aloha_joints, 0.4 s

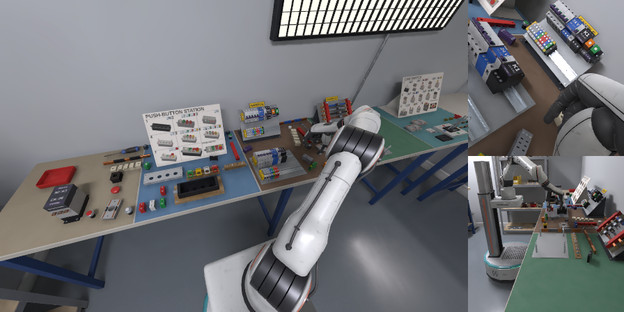R joints 59 49 61 17 80 -118, 541 -524 945, 1 0 -100, 93 36 1, 41, tips 21 24 177, 21 109 178, 9 62 106, -14 57 94, -31 56 85. Torso joints 518. Base. Head -19 45. Camera 18 127 1588, 67 -23 -71, -32 -95 0
[1.022, 0.858, 1.062, 0.304, 1.400, -2.057, 0.30, 0.021, 0.024, 0.177, 0.021, 0.109, 0.178, 0.009, 0.062, 0.106, -0.014, 0.057, 0.094, -0.031, 0.056, 0.085, 0.518, 0.000, 0.000, 0.000, -0.329, 0.784]

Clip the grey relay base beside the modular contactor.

[1.020, 0.899, 1.134, 0.377, 1.291, -2.099, 0.30, 0.021, 0.023, 0.177, 0.022, 0.109, 0.178, 0.009, 0.062, 0.106, -0.014, 0.057, 0.094, -0.030, 0.056, 0.085, 0.518, 0.000, 0.000, 0.000, -0.327, 0.784]
